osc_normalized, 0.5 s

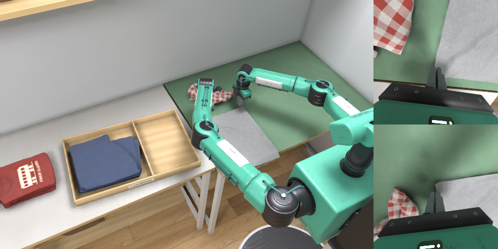R 769 -83 826, -4 0 -100, -100 0 4, 2. L 774 136 822, -5 0 -100, -100 0 5, 3. Base. Camera -241 778 2166, 57 -30 -76, -44 -90 3

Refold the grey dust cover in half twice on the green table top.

[-0.071, 0.001, 0.040, 0.009, -0.064, 0.002, 1.00, -0.069, 0.000, 0.041, 0.004, -0.064, 0.000, 1.00, 0.000, 0.000, 0.000]
